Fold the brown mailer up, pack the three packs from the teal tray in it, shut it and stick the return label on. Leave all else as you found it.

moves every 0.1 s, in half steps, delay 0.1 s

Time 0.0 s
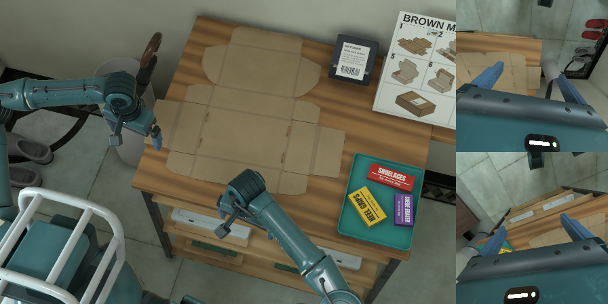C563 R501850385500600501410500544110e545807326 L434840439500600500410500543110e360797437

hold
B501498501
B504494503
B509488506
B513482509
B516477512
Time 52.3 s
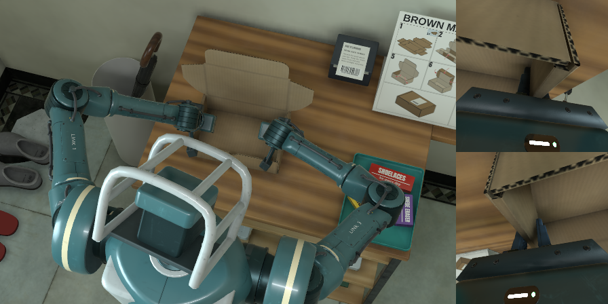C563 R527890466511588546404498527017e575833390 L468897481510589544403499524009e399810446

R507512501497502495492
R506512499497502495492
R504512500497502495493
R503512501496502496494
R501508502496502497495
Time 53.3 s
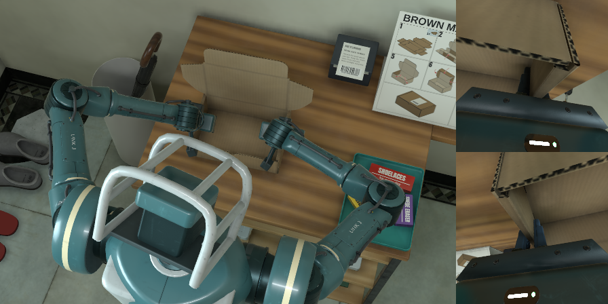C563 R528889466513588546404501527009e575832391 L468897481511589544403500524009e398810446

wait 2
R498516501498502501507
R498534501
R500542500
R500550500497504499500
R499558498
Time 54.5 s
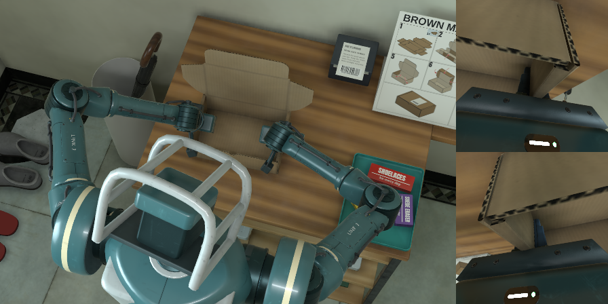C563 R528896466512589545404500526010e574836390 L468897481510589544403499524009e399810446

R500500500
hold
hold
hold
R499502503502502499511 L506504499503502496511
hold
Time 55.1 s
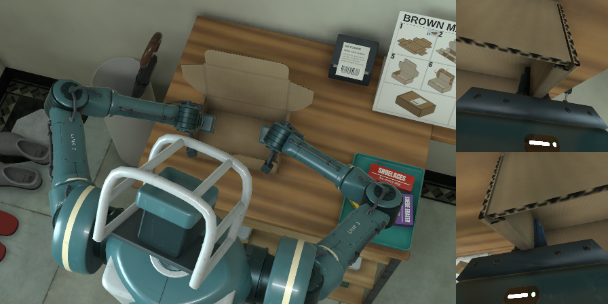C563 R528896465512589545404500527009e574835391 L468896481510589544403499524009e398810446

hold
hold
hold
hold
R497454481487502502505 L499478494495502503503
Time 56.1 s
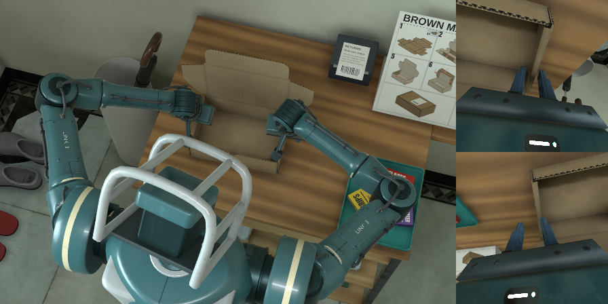C563 R532874455504597523401501516033e579825390 L467882477509594533404500527026e395803445

R601504465491442500500 L476444487476502496500
R603508469496440500505 L462452494474502488500
R601508470497440499500 L452460502476502483500e436492474
R602510467497440499506 L451464509479504479503
R602510467497440499500 L449468510480504477500
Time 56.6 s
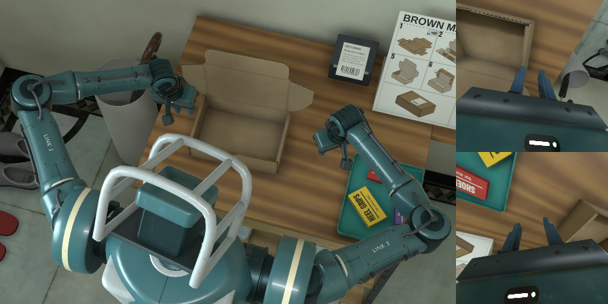C563 R559875446494598517408501462049e593820371 L458868475518598511405515528028e383797440

R601508470496440497505 L449470510481502476500
R600508468496438497500 L449470510481502476500
R602510467497438499506e512488465 L447470511481504476500
R602510467497440499500 L447470511481504476500
R595508471497444499500 L451470509482502478500
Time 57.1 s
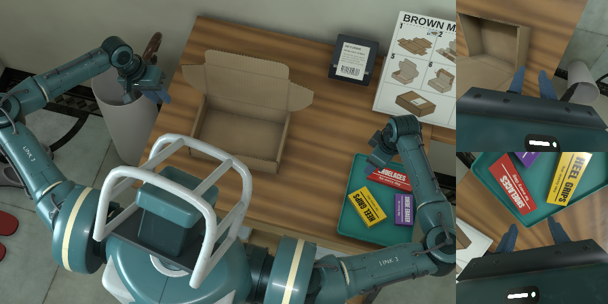C563 R587877437488599510443501418061e598818358 L444860477541591492413541526029e367801432

R557504481497464499500 L471482505489502487500
R519502493 L492496502
L500500500
hold
R500500500
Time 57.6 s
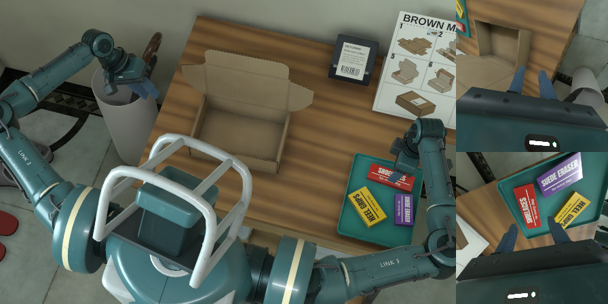C563 R597878434487599506462500408061e599818357 L438856478548587486417550525029e364803429

hold
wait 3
R501532502500500500497
R503562501
R503576501 L500500500
R500570500
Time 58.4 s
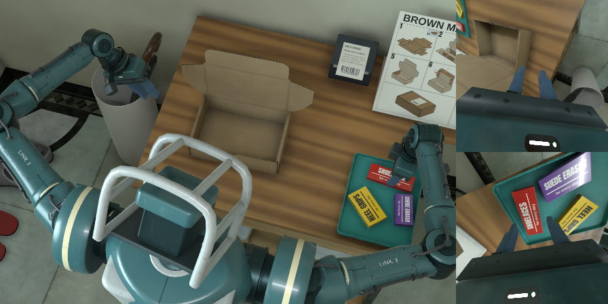C563 R598887434487599505462500408058e598820357 L438856478548587486417550525029e364803429

R497550499
R500528500
R500512500
hold
hold
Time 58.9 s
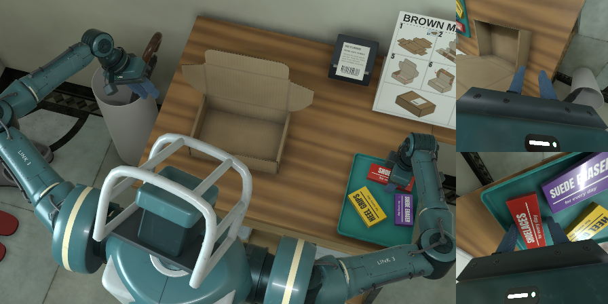C563 R598896434487599505462500408058e597824359 L438856478548587486417550525029e364803429

R500498500500502500497
hold
R501500502500500500497
R500500500500500500497
R500500500500500500497
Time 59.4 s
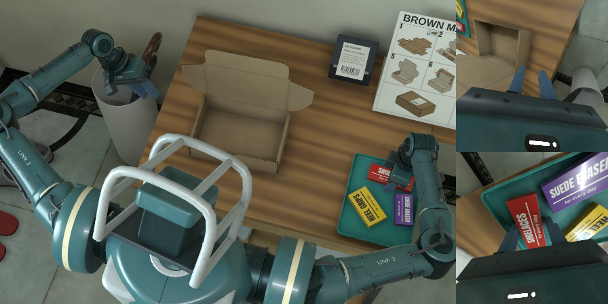C563 R598896434487599505461500408052e597824359 L438856478548587486417550525029e364803429

R500500500500500500497
R500500500500500500497
R500500500500500500497
R500500500500500500497
R500500500500500500497
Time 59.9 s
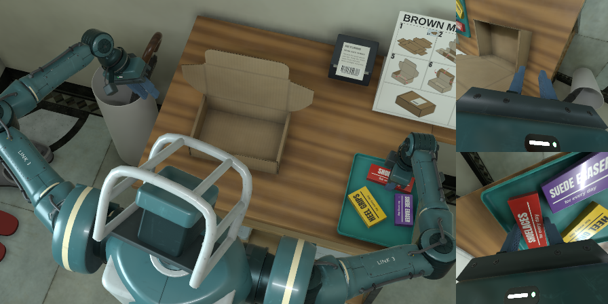C563 R598896434487599506461500408045e597824359 L438856478548587486417550525029e364803429

R500500500500500500497
hold
R500500500500500500497
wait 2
R495448503e506476495
R481402507500506500500e510462488
R446410518500520500500e505468502
R409448527500532500500
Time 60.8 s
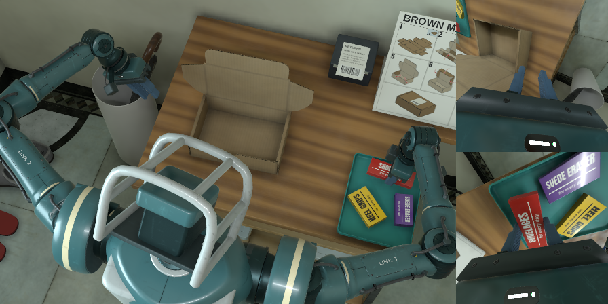C563 R596885435487599506459500409044e598820358 L438856478548587486417550525029e364803429

R386472536500538500500
R382480536500540500500
R380484537500542500500
R382486536500542500500
R383486538500542500500e466498571
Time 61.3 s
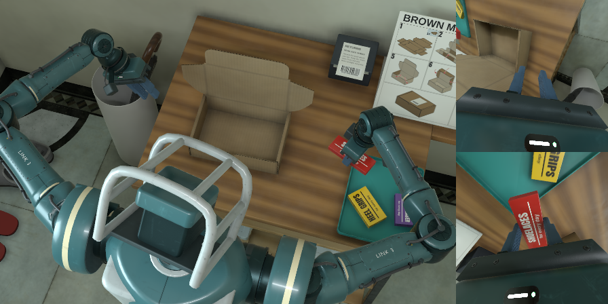C563 R567876443490599510431501428044e595819367 L438856478548587486417550525029e364803429

R381484539500542500500e459498574
R382486536500542500500e449504577
R381488534500542500500e442504576
R382492536500544500500
R383496538500546500500
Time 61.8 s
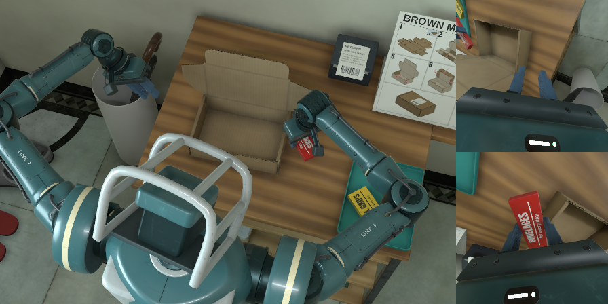C563 R534873454495599513408500460044e582820388 L438856478548587486417550525029e364803429

R381498539503546501500
R382498536503546501500
R382498536500546500500e392494562
R383500538500544500500
R384510540502536499500
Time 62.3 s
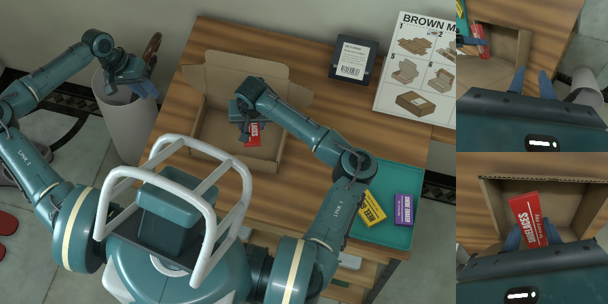C563 R502872464501599513400500503044e556821407 L438856478548587486417550525029e364803429

R395520536503528501500
R437516522501516502500
R479506508
hold
hold
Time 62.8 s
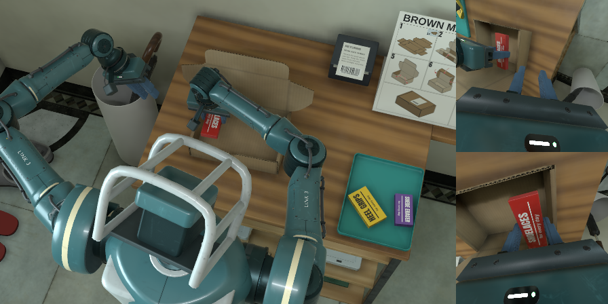C563 R480875472504599513403500525044e533822414 L438856478548587486417550525029e364803429

R503500501502500499500
hold
R500518500
R501552502
R501576502
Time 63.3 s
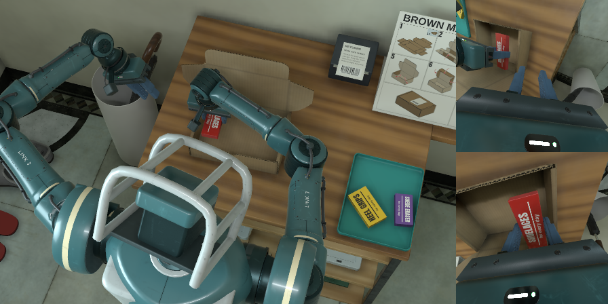C563 R481877472504599514403500525044e533822414 L438856478548587486417550525029e364803429

R501584502
R500568500e487526495
R500544500
R500522500
R500512500
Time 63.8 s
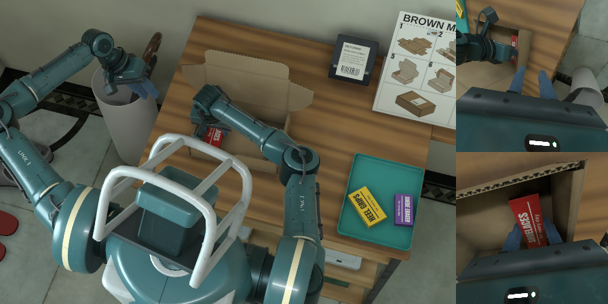C563 R481895472504599514403501525044e530831412 L438856478548587486417550525029e364803429

R500506500500500500508
hold
hold
hold
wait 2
R503442501
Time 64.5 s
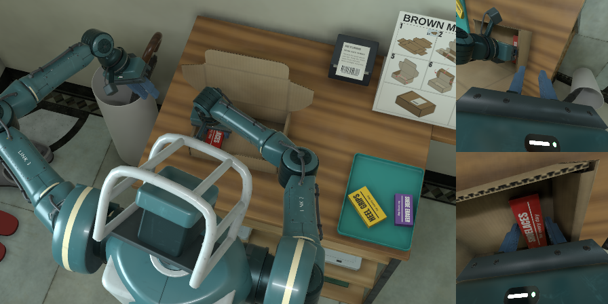C563 R481897472504599514403501525052e530832411 L438856478548587486417550525029e364803429

R511390495
R538386477500496500500
R569414459498492501503e598464487
R596454446498484501500e619478470
R611488436497478499503e627498450
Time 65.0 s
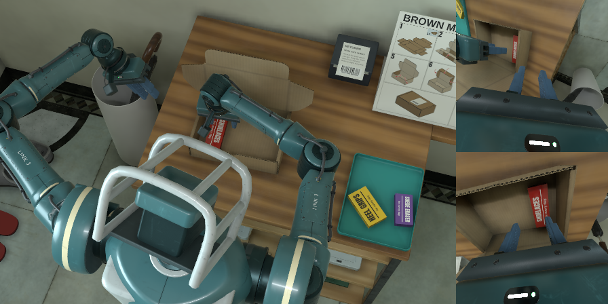C563 R489875467503599514402500522055e544823411 L438856478548587486417550525029e364803429

R618506432497476499500e625504436
R618510432498474501503e618502423
R617510431498474501500e609496415
R617508429497474499500e599494406
R619508430497472499500
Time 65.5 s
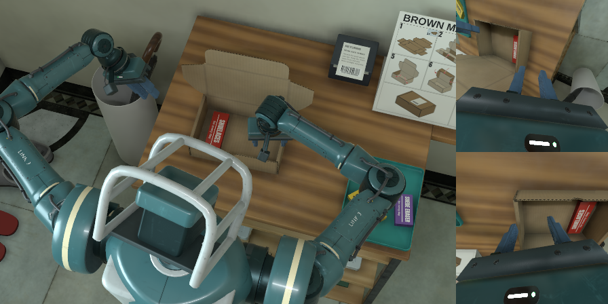C563 R520874449500599515400500499061e577822393 L438856478548587486417550525029e364803429

R619510430497472499505
R617510431498474501500
R616508432498474501500
R616508432498474501500
R616508432500474500505
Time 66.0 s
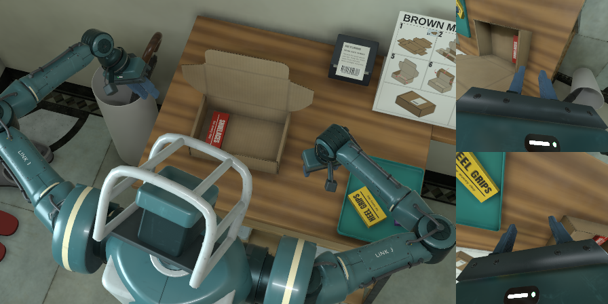C563 R552876430496599514404500474066e597819362 L438856478548587486417550525029e364803429

R616508432499474498500
R607508436497476499500
R566504463500486500500
R523502488
R502500499
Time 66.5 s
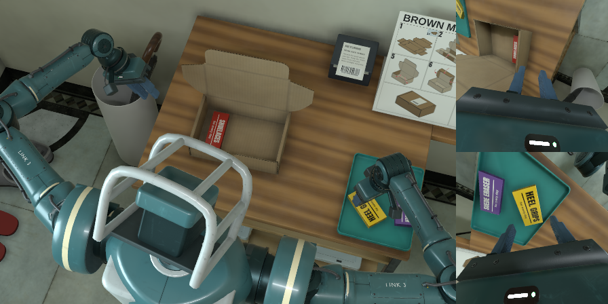C563 R579878414494599513411500454071e602814336 L438856478548587486417550525029e364803429

hold
R500504500
R502530499500498500500
R504560496498496501500
R504574494
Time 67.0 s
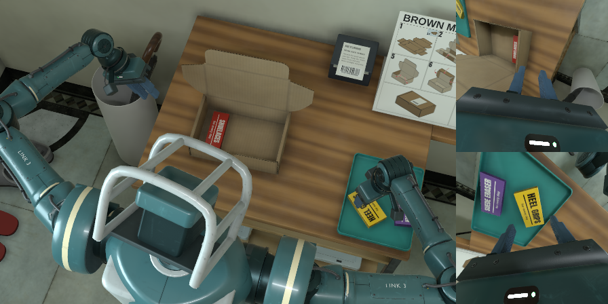C563 R580881414494599513411501453071e602814336 L438856478548587486417550525029e364803429

R501570497e499512512
R499550498
R500528500
hold
R500502500
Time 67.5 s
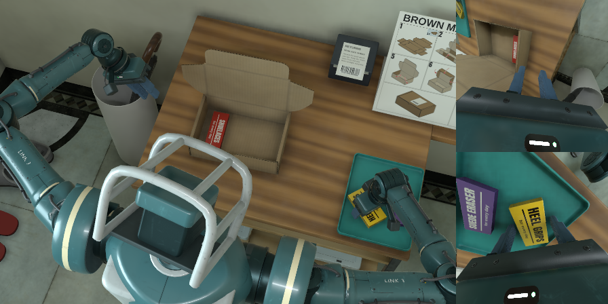C563 R580896413493599512412500453071e601818338 L438856478548587486417550525029e364803429

R500500500502500499497
hold
R500500500500500500497
hold
R500498500500500500497
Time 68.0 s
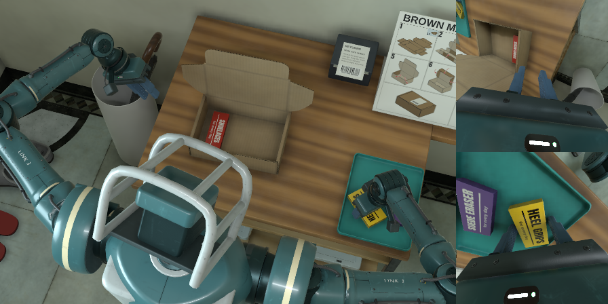C563 R580896413494599513412500453065e601818338 L438856478548587486417550525029e364803429

hold
R500500500500500500497
hold
R500500500500498500497
R500500500
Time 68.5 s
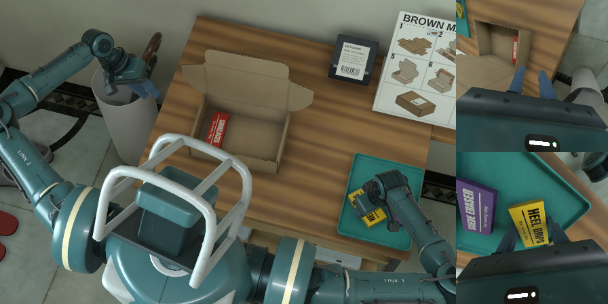C563 R580896413494599513412500453059e601818338 L438856478548587486417550525029e364803429

R500500500500500500497
hold
R500500500500500500497
hold
R500500500500500500497
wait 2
R494446505500502500500
R482398513500504500500
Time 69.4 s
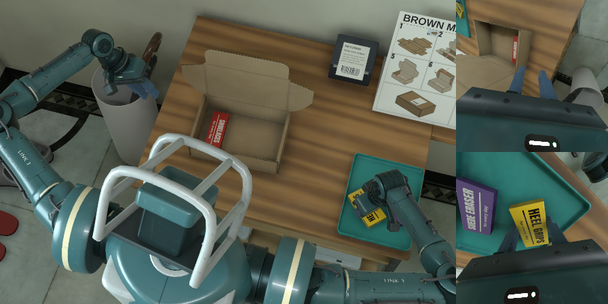C563 R580895413493599512412500452054e601818338 L438856478548587486417550525029e364803429

R449408532500512500500
R414446552499522498500
R396468565499526498500e488512602
R393478568500528500500
R391480568500528500500
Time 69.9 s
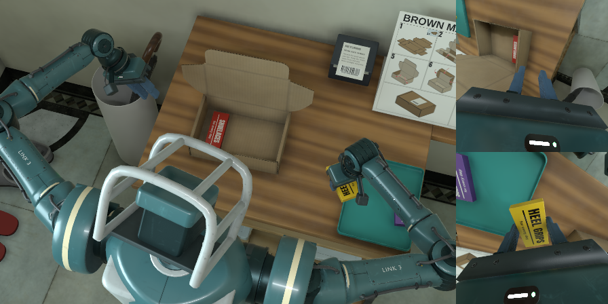C563 R560877425496599513405501468054e600817351 L438856478548587486417550525029e364803429

R391482568500528500500
R391482568502528499500
R392486569503530501500e435504608
R392490569501530502500
R394496570500530500500
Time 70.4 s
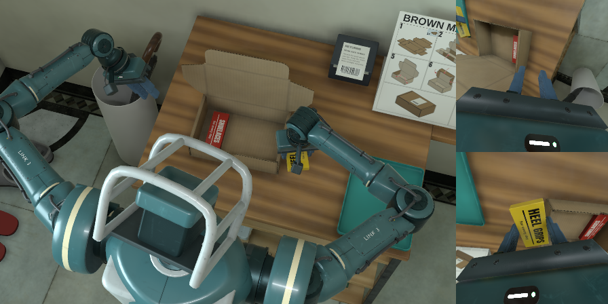C563 R531873444500599514400501495054e586820382 L438856478548587486417550525029e364803429

R393498573500532500500
R393500573502530499500
R395510568502526499500
R401520558503520501500e394502552
R439516535
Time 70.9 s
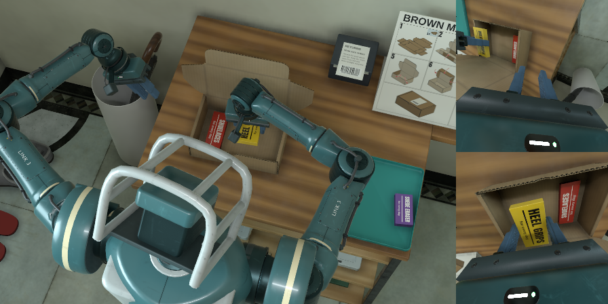C563 R502874463504599513402501522054e558822406 L438856478548587486417550525029e364803429

R480504514503502501500
hold
L500500500
hold
hold
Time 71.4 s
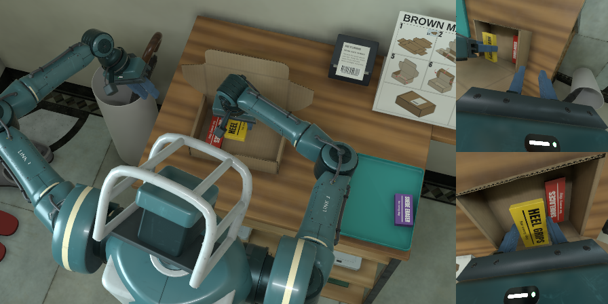C563 R496875467504599514403500524054e550822410 L438856478548587486417550525029e364803429

R502536499
R501570502
R501584502
R501578502
R500556500
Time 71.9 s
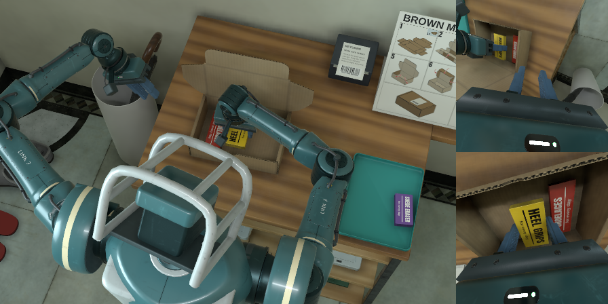C563 R497890467504599513403500524054e548828409 L438856478548587486417550525029e364803429

R500532500
R500516500
R500508500500500500508
R500504500
hold
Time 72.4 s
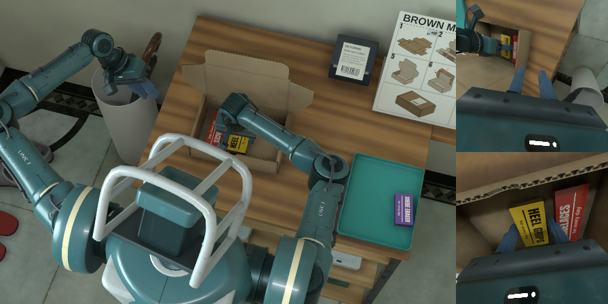C563 R497897467504599513403500524062e547833408 L438856478548587486417550525029e364803429

hold
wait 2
R502446499e512470507
R507396496e525444510
R531388482
R559410466498500501500
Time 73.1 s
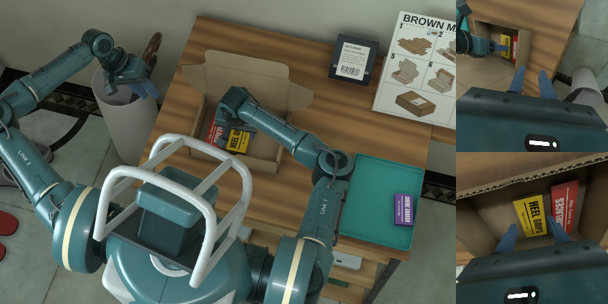C563 R497886467504599514403500524062e550827409 L438856478548587486417550525029e364803429

R587448455496498500500
R605482446496496500500
R612500442494496501500
R614506441494496501497e591494423
R614508441494496501500
